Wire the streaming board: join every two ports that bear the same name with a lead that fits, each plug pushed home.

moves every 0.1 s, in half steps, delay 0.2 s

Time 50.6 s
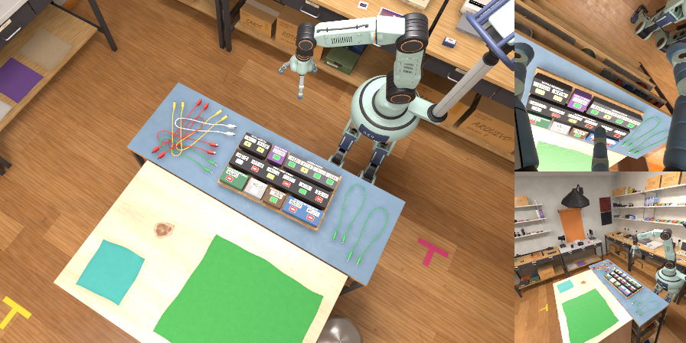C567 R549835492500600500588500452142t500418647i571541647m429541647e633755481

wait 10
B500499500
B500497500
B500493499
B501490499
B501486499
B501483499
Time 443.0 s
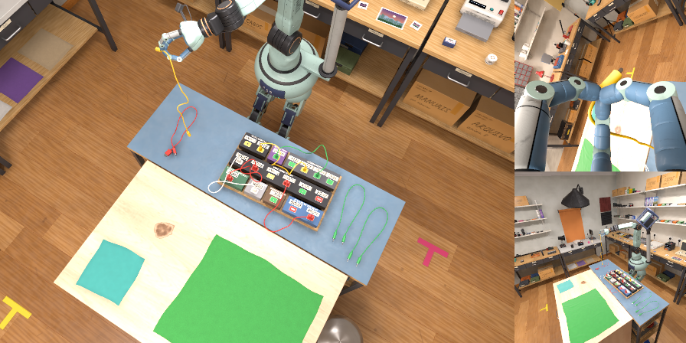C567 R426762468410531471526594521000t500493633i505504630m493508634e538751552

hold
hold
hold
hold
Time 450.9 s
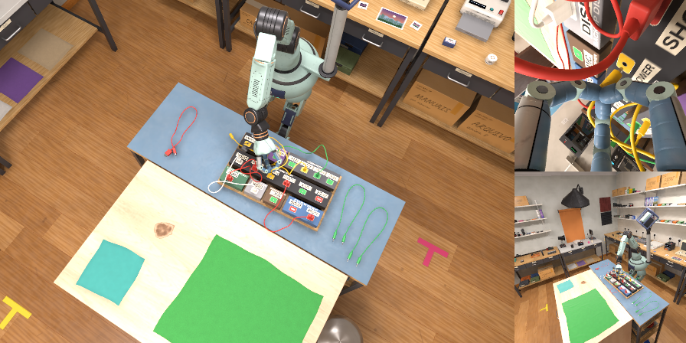C567 R520879408526566429573535559000t500493634i505504631m493508635e517769502

R505506496
R503506498
R502506499
R500510500t500519484
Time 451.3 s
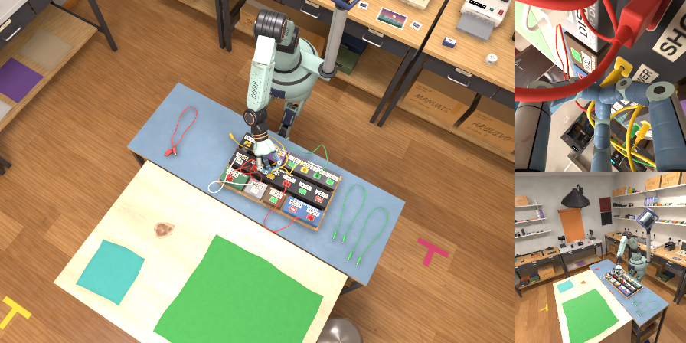C567 R520881408526565428573536558000t500493634i505504631m493508635e517770500

R500512503t500520483i481488481m523483474
R500514503t500522480i479486477m526482470
R498518501t500523478i477485474m527481466
R498520501t500524476i476485472m528480464
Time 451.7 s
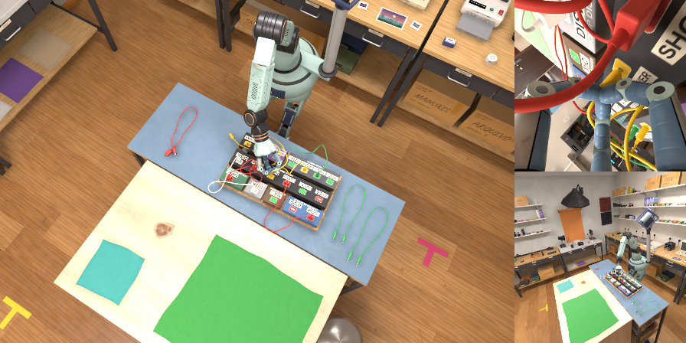C567 R521882408526564428573536558000t500493634i505504631m493508635e517771500

R498524501
R500522500
hold
hold
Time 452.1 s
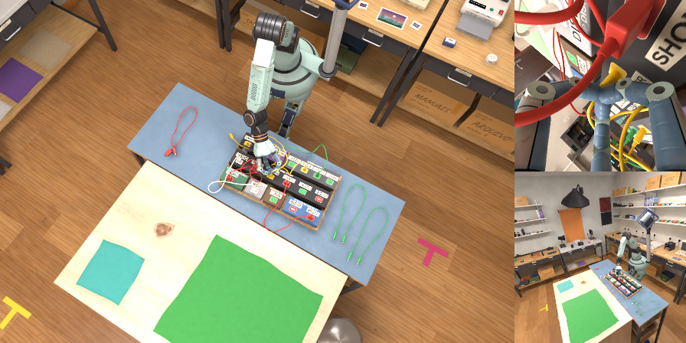C567 R520884408526564427573536558000t500493634i505504631m492508635e516772498

R501506502
R500498503t500524477i477485473m528481465
R500494503t500517484i483488482m522484475
R498492504t500505493i494495494m510491489
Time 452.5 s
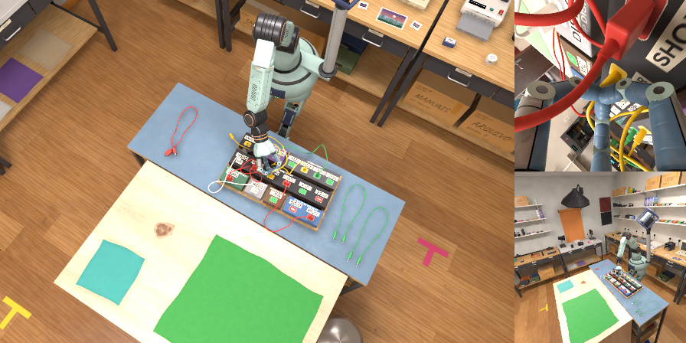C567 R520884408526564428573536558000t500493634i505504631m492508635e516772498

R498490504t500488499i511505501m492501497
R498486507t500486499i513506502m489503498
R495484514t500488500m487504499
R494482518t500495500i506503502m493503501
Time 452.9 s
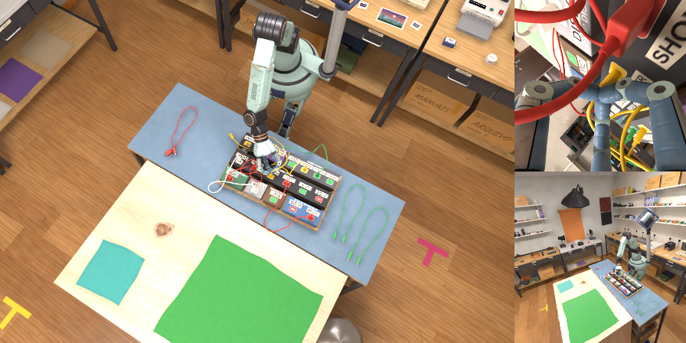C567 R520883408526564428573536558001t500491632i506504630m493507633e517771499

R490468523t500499500m498501501
R488454530498500501500i501501500
R481444540495494509500
R471440548492488519500
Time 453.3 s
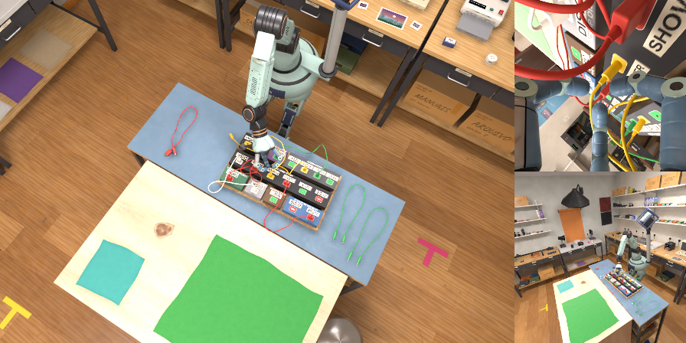C567 R519878412526564428573536558025t500479633i517510633m482510632e517767505

R464454551491484525500
R459470552492480529500
R458484553493478531500
R456494555496478531500
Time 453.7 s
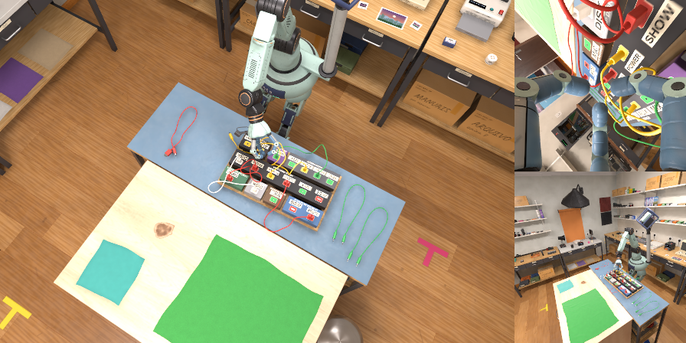C567 R513867422523563426564547561025t500479633i518510633m482510633e519760518

R455500556499478531500
R452504555501478530500
R454510554502476529500
R454514554502476529500
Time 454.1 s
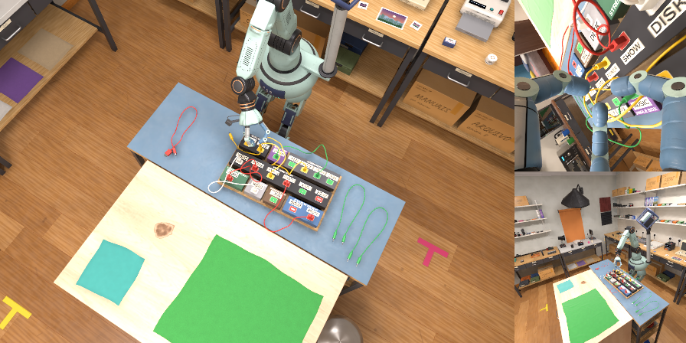C567 R504865434520566428540562568025t500479633i518510633m482510633e520757526

R452518555504476528500
R452522555505474526500
R452528553505474526500
R452534553507472525500
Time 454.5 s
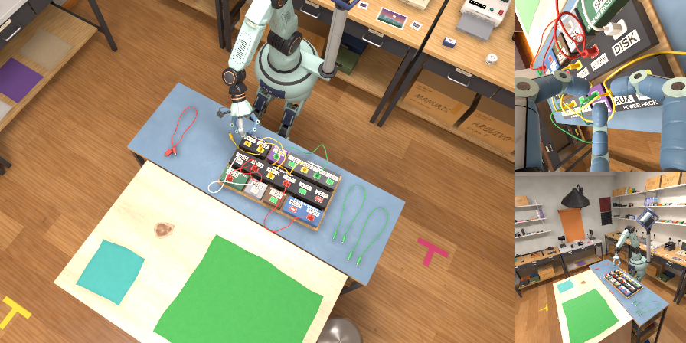C567 R493867446518571432513567573025t500479633i518510633m482510633e519756529

R455540550509470521500
R456546547509468518500
R460556539510468515500
R466564532509468511500
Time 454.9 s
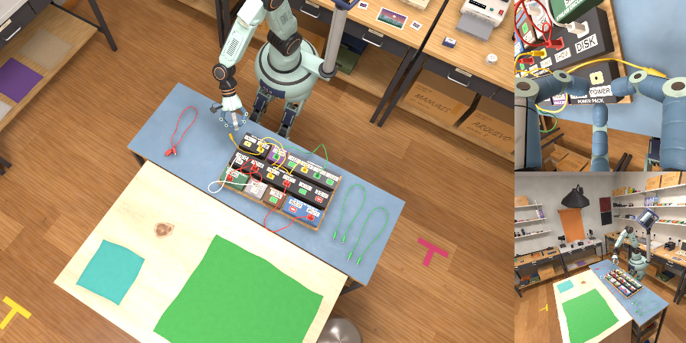C567 R483875458518577439485564576025t500479633i518510633m482510633e513758528

R481562518508474504500
R492552506506484498500
R497530500
hold
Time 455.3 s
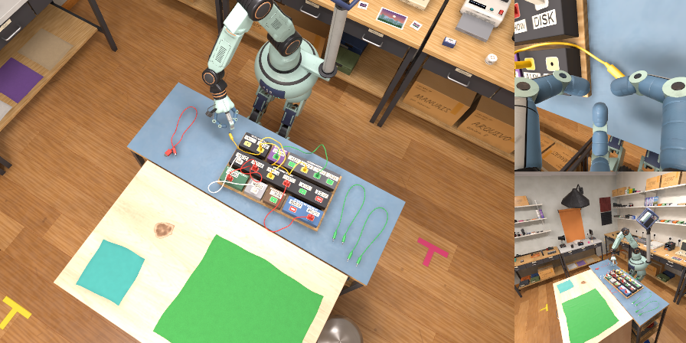C567 R476888465525582449463557573025t500479633i518510633m482510633e501764521

hold
hold
R503518488501508502500
R506536475500514503500
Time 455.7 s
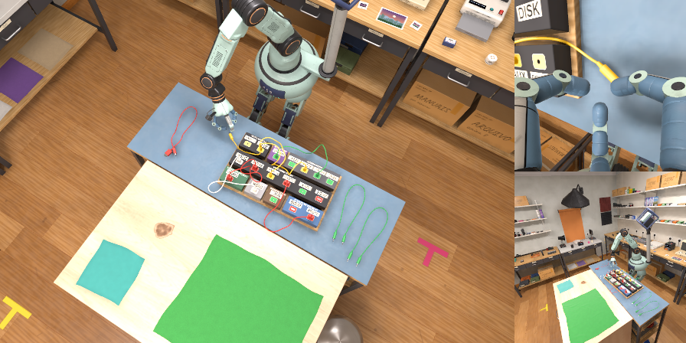C567 R476891465527582450462557573025t500479633i518510633m482510633e498767519

R507544477498514501500
R507542487500510500500
R505530493500506500500
R502516499
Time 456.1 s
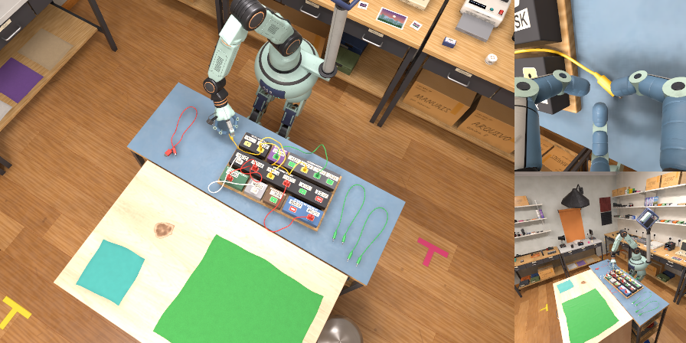C567 R477897461523582448467557576025t500479633i518510633m482510633e496770515

R500506500
hold
hold
Rt500505500i495497500m505498500
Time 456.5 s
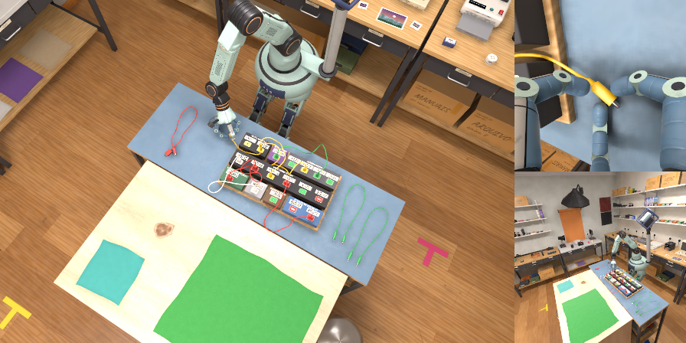C567 R477902460522582448469557576025t500479633i518510633m482510633e494772513

hold
Rt500505500m505497500
Rt500504500i495497500m505497500
Rt500504500i495497500m505497500
Rt500504500i499500500m501500500
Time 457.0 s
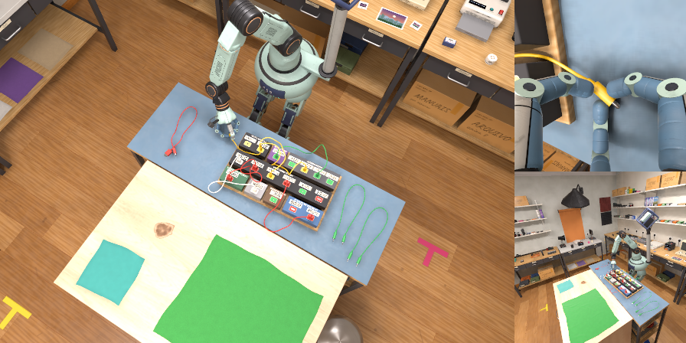C567 R477902460522582448469557576017t500484633i514508633m486509633e494772513

Rt500505500m500500499
Rt500505499
Rt500502497i492496495m508496495
Rt500501498
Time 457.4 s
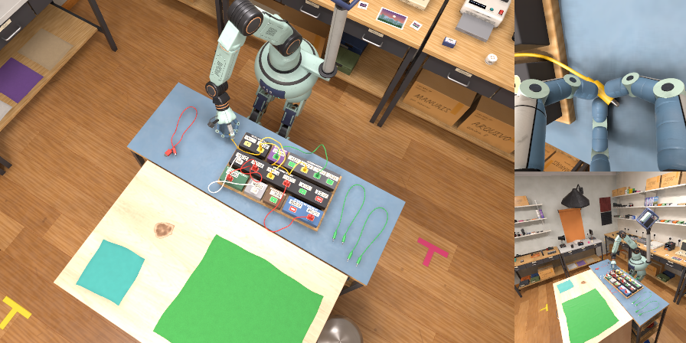C567 R477902460522582448469557576010t500489633i513507634m487507634e494772513

R500500500i491495495m509496495
R500492500t500501500i490497495m510497495
R500484500i489497494m511498494
R500478500t500502499i489497493m512498493
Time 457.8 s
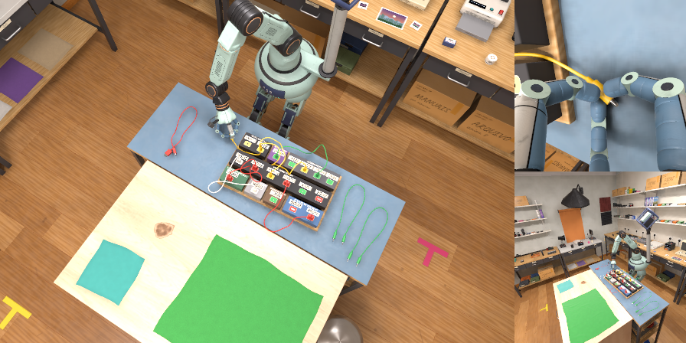C567 R477902460522582448469557576008t500491631i513505634m487505634e494772513

R500472500i488497492m513497492
R500466500t500502499i487497491m514497491
R499464498t500502499i486497490
R499476498i485496490m515497490
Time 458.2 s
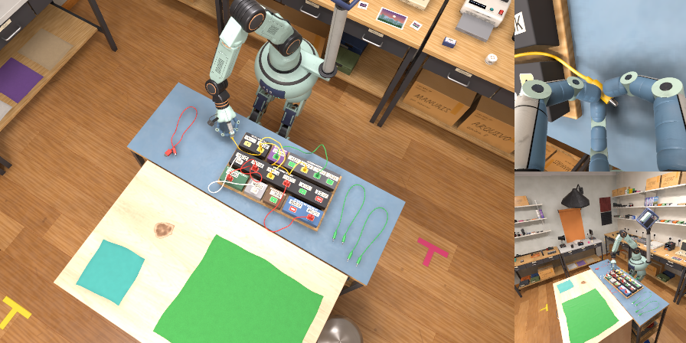C567 R477897460522582448469557576007t500492630i513505634m487505634e497769515

Rt500502499i484496489m516496489
Ri483496488m517496488
Ri482496487m518496487
R497500502500498500500t500502500m519496487
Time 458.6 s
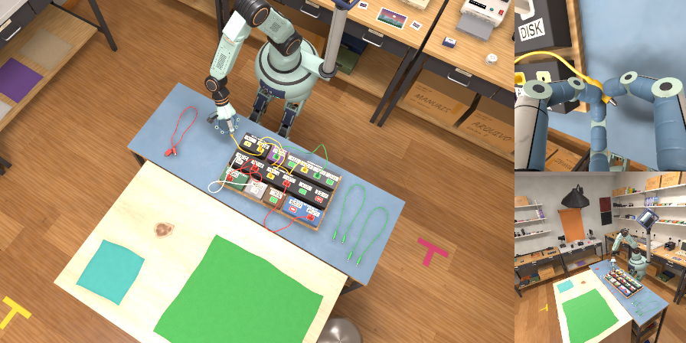C567 R477892460521582448469557576006t500493630i513505634m487505634e500767518

R479502519498488501500i480495486m520496486
R460504536497478500500t500502500i479495485m521495485
R451508544499472498500m521495484
R452514543499470498500i480496485m520495485
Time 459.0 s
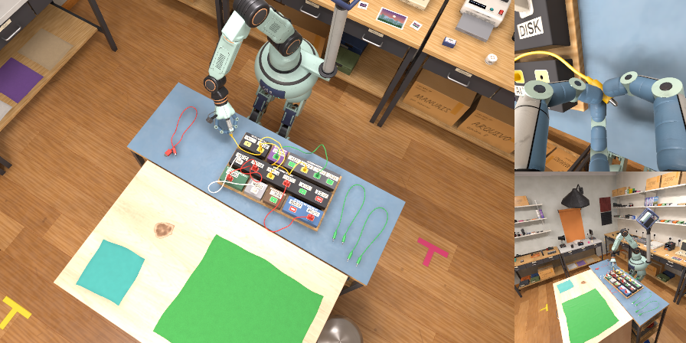C567 R475892461523582448466557575006t500494629i513505634m487505634e498767518

R465532530500474500500t500501501i480496484
R480546516500478500500i484496489m516496489
R492534506t500500501i494499497m506499497
R497512502500496500500t500499500i501500500m499500500
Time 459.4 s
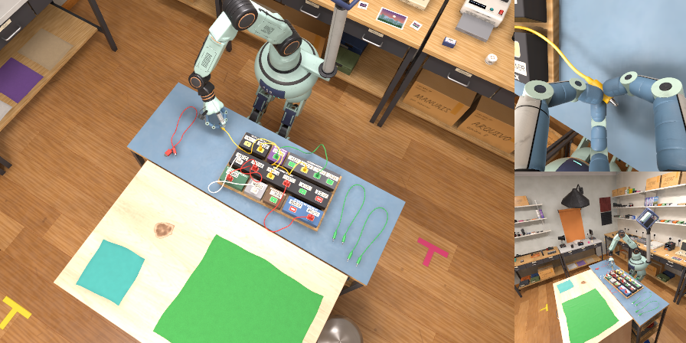C567 R466896470534582453452558566005t500495629i513505634m488505634e488773518

Rt500496500i503502500m497502500
Rt500494500i505503500m495503500
R502500499t500487502i508506499m492506499
Rt500488503i505505499m495505499
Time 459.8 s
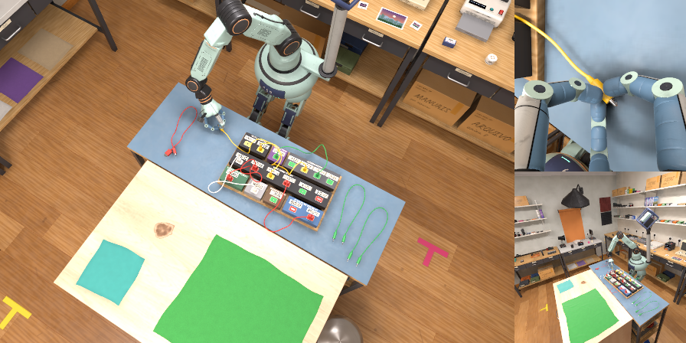C567 R465900471537582455448558563007t500493629i513505634m487505634e484776517

hold
Rt500496501i500501499m500501499
hold
R498496501
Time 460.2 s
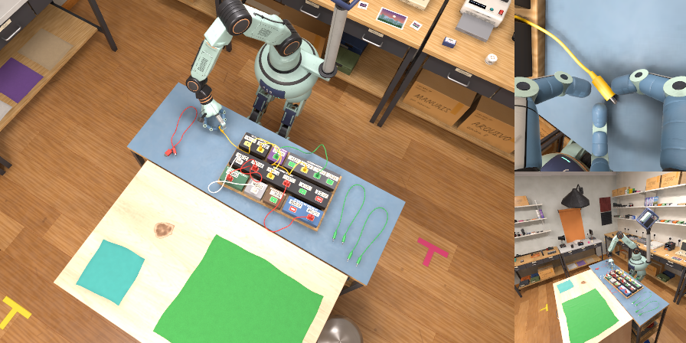C567 R465900471537582455448558563026t500481632i519510633m481510633e484776517

R495472507
R490448513
R486442518
R484450518
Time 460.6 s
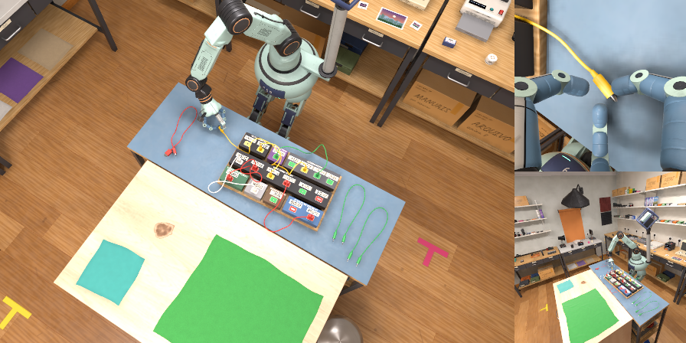C567 R465898471536582455448558563028t500478632i519511633m481511633e486775518

R489470511
hold
hold
hold
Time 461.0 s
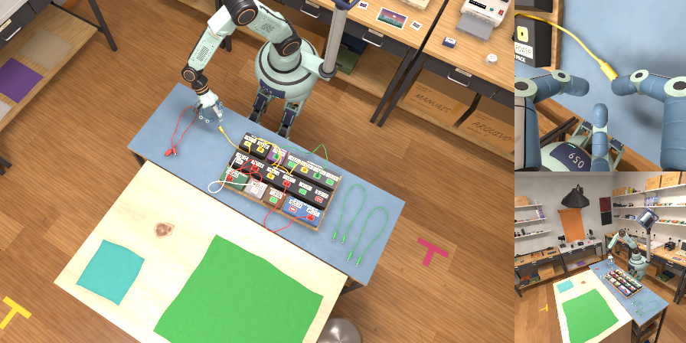C567 R462888475536582455448558563028t500478632i519511633m481511633e490770522

R498486501499504506500t500502500i498499499m502499499
R498474501499510511500t500505498i493496496m507496496
R503472500498518517500t500502499i497499498m503498498
R506476498498524520500t500505497i493496496m507496496
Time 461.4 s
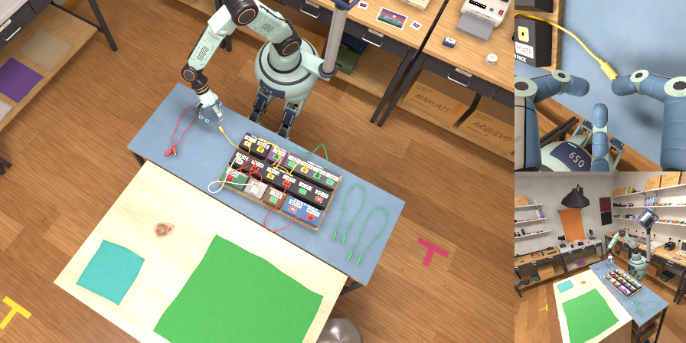C567 R462887475535582455448557564027t500479632i519511632m481511632e491769523

R508480497499528524500t500498502i502502503m498502503
R508484494501528524500t500498502i503502503m497502503
R509486493501526524500
R510490490503526523500
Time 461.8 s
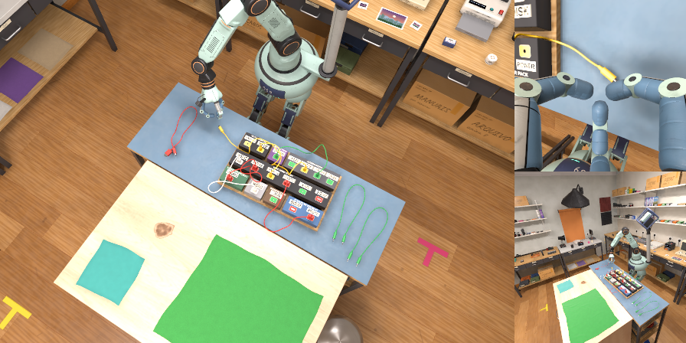C567 R462882474515585449452551571015t500483630i513508630m487507630e503762527

R510494490506526523500
R511494489509524524500
R513496487511526524500
R512498486512524521500
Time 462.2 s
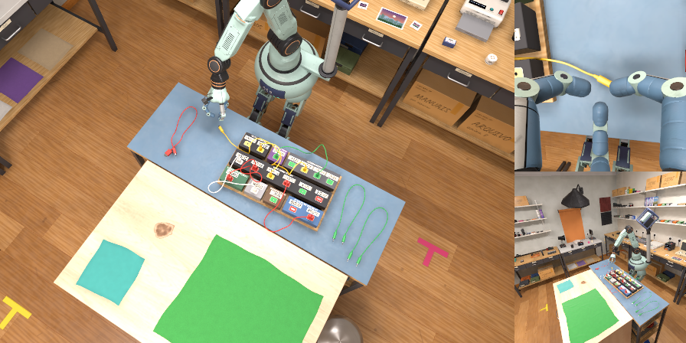C567 R463880472489586451459541581023t500480632i517510632m483510632e515757530

R506498485509520518500
R505502491509514511500
R510506497509512505500
R509504495511512504500e503502490
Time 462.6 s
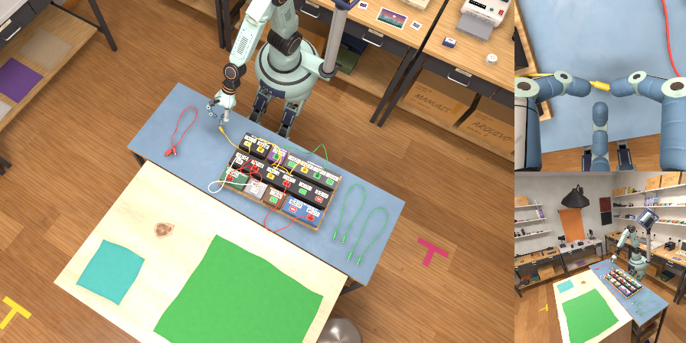C567 R465879470468586461468529590023t500480632i517510633m483510632e520756531

R505500486512514509500
R511508489519520511500
R512500486520524512500
R509512483522526508500
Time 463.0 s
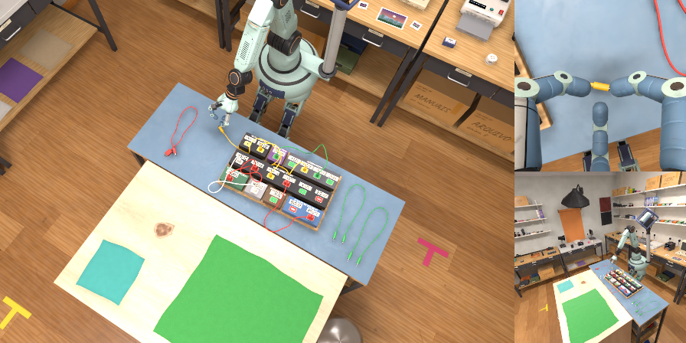C567 R466881469461587471476521595023t500480632i517510633m483510633e521756528

R506514482523528507500
R507512487522528506500
R507512489522528503500
R507516489521528501500
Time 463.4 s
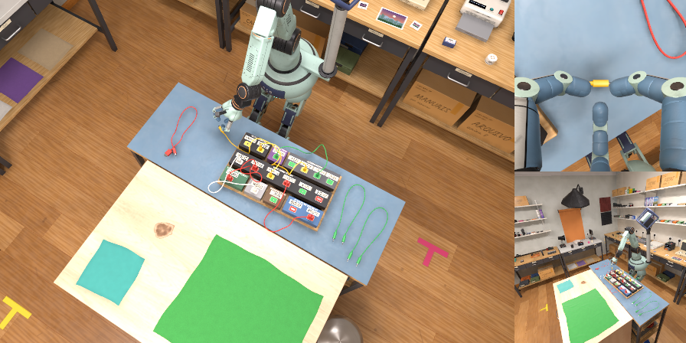C567 R468882466451587494494504600023t500480632i517510633m483510633e519760519

R504518489521528501500
R503520490522528498500
R499524493520530497500
R499528496520530497500
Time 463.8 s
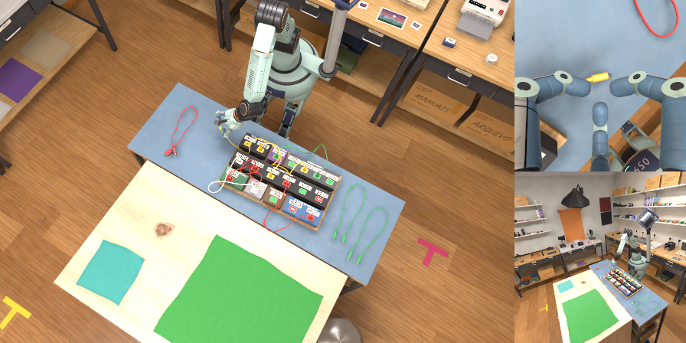C567 R469885465451585518515488598023t500480632i517510633m483510633e517766507

R499528498518522496500
R498524501512514496500
R498516501
R498508501502502499500
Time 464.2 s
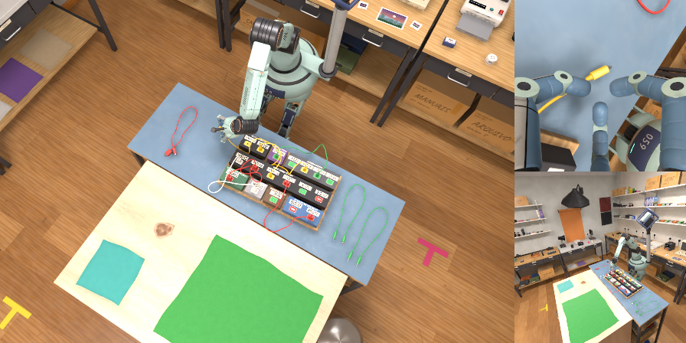C567 R469891464459582540534473590023t500480632i517510633m483510633e513776495

hold
hold
hold
R491516507
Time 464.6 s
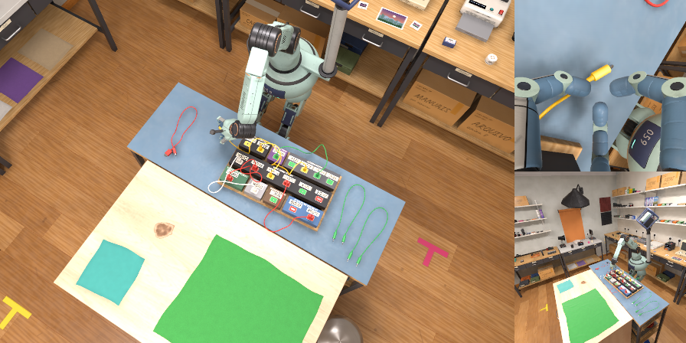C567 R469893464462582543536470588023t500480632i517510633m483510633e512778492

R484532515498500501500
R484542515
R489542511
R495534507500502500500
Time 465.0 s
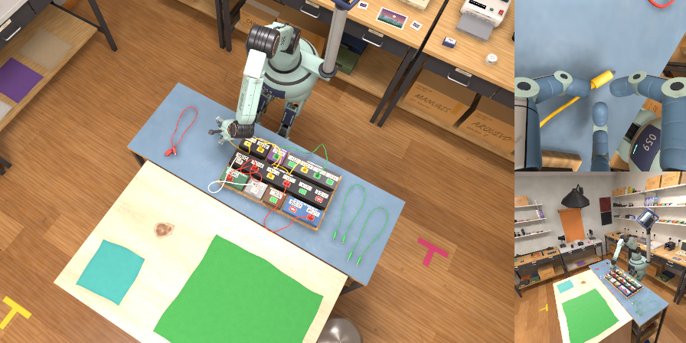C567 R467897466462582543536471589023t500480632i517510633m483510633e511780492

R498520501
hold
Rt500504501i496497500m504497500
R500508503
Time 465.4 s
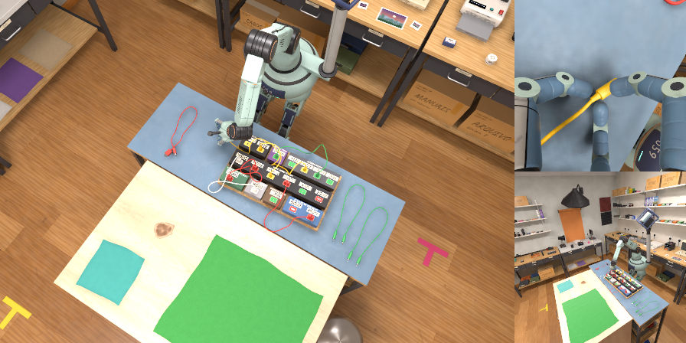C567 R466902467462582542537472588022t500482631i517510633m483510632e509783489

Rt500504501i496497500m504497500
R501508504t500503501i495498500m504497500
Rt500503501i495498500m504497500
Rt500504501i499500500m500499500
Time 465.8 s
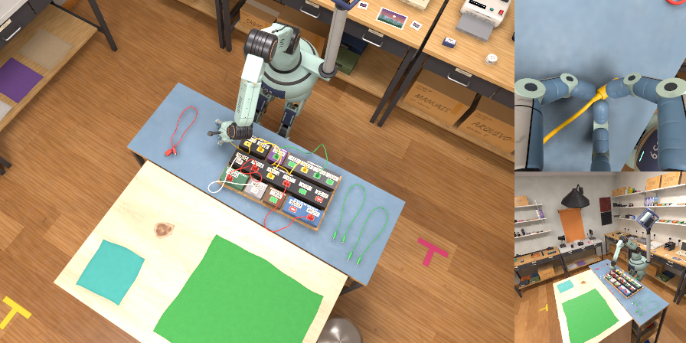C567 R466903467462582542537472589013t500486632i513507633m488508632e508783489

Rt500504501
Rt500505500i500501500
Rt500503498i494497497m506496497
Rt500502497
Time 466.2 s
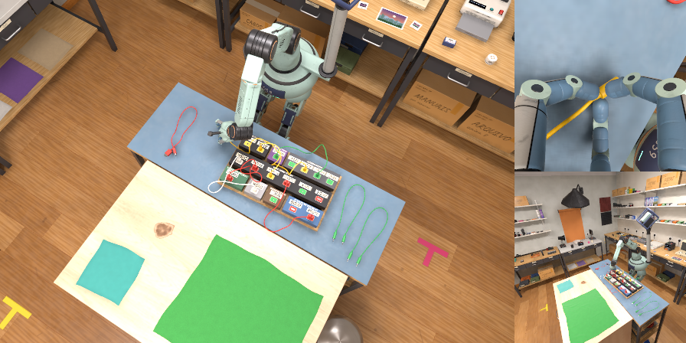C567 R466903467462582543537471588010t500491633i513507633m488507633e508783489

R500500503i493496497
R500492503
R498482501m507496496
R500474500t500505497i496498498m507496495
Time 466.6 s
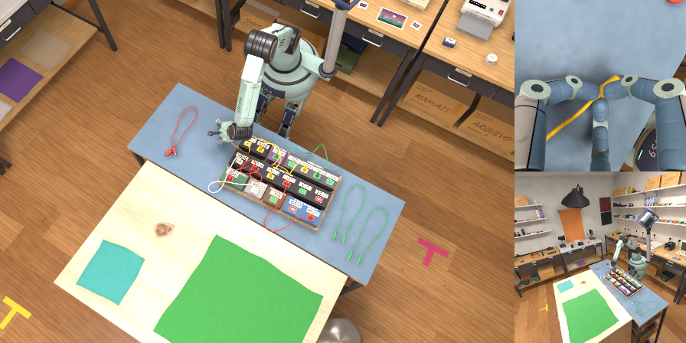C567 R466902467462582543537471588007t500490633i510505631m489507633e508783489

R500468500i496498498
R500462500t500506496i496498498m507495494
R500468500t500506496i496498498m508494494
hold
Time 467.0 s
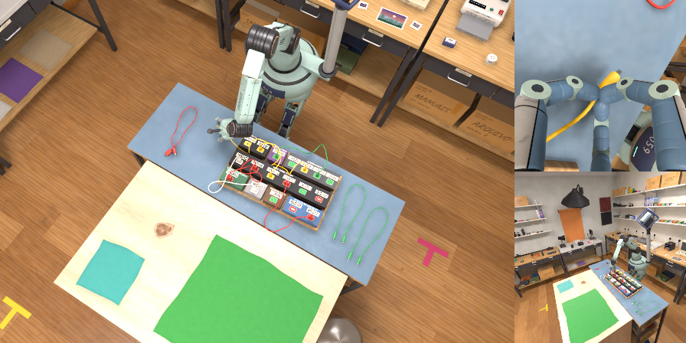C567 R466897468462582543537471588002t500491632i506504629m491507632e510780492

R499498498501500502500t500507495i495497497m509493493
R499500498
Rt500509494i494496495m510492491
R501498502
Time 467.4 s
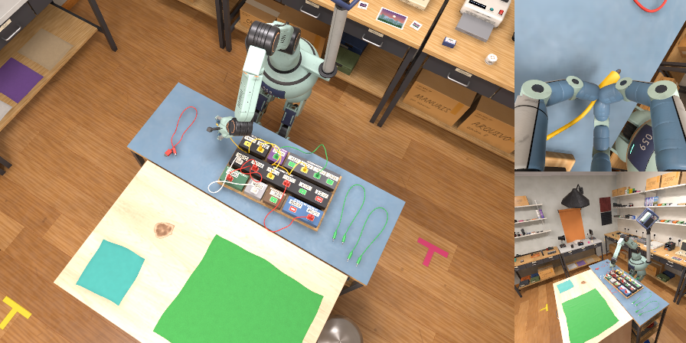C567 R466893467461582543537471588001t500491632i505503629m492507633e510778494

R500486500497500500500t500510493i493495494m512491490
R502472499491498502500
R506456498482494506500t500511493i491495494m513490489
R512444496472490509500t500511492i491494493m514490488
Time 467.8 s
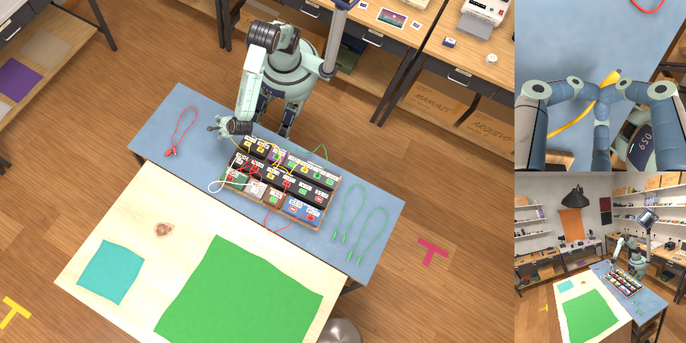C567 R466891467461582542537473589001t500491632i505504629m492507633e511777494

R515446493466490509500t500512492i490494492m515489487
R517454492463490508500t500513491i489493491m516489486
R517460492465490507500
R518464491464490503500t500514489i488492489m517488484
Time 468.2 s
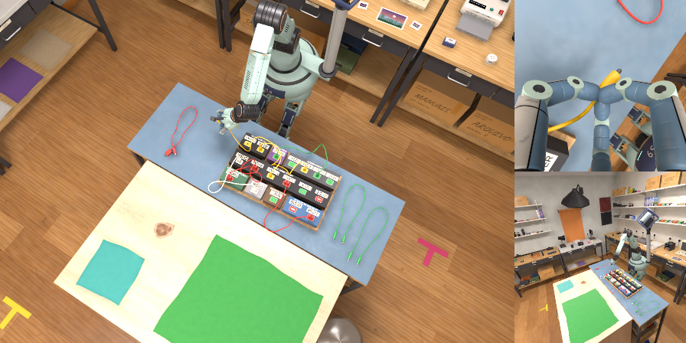C567 R468881466454586521532495595001t500492633i505504630m492507633e517766507

R520468490464490500500i487491488m518487483
R520470490463490498500
R520474490463492496500t500515488i486491487m519486482
R521476488464492493500t500516487i485491486m519486480
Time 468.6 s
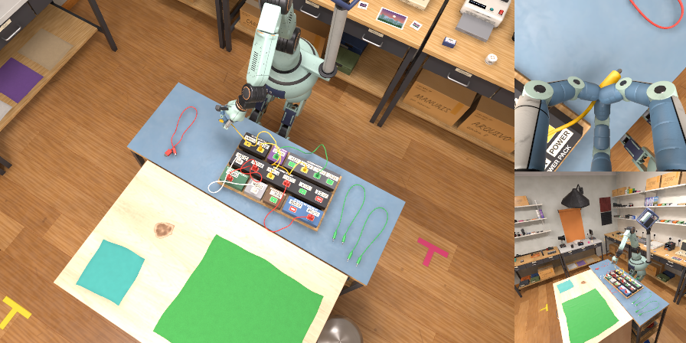C567 R472873463451587493524521595001t500492633i505504630m492507633e522758522

R522478486464492490500i485490486m520486480
R522480486465492487500t500517486i484490485m521485479
R522484486465494484500i484490484m521485478
R523486487470494481500t500518485i483489483m522485477
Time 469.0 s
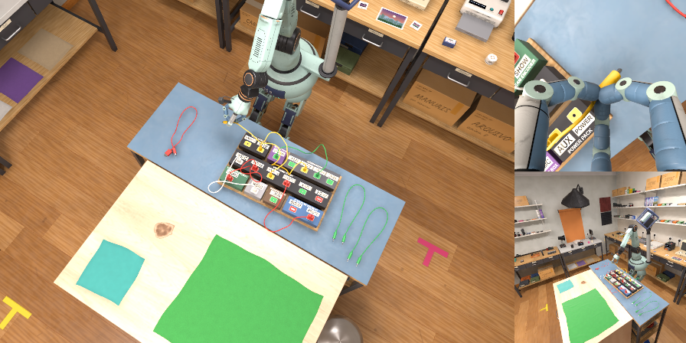C567 R477868459457584467521545587000t500492633i505504630m492507634e527754534

R520492490479494483500
R510496490487496490500t500519484i482489482m523484475
R505496491488498491500t500518486i483489484m521485478
R505498493490498490500
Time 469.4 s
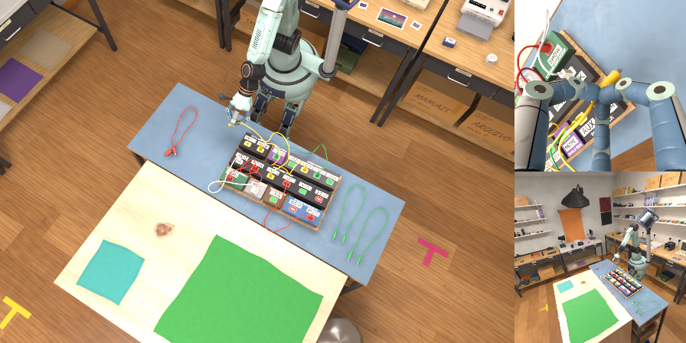C567 R482865456468580450524558578000t500492633i505504630m492507634e529753541

R508498497493498491500
R509498495493496488500t500518485i483489483m522484477e501500502
R513496487488494481500e502506503
R523500487483494472500t500519483i482488481m523484475
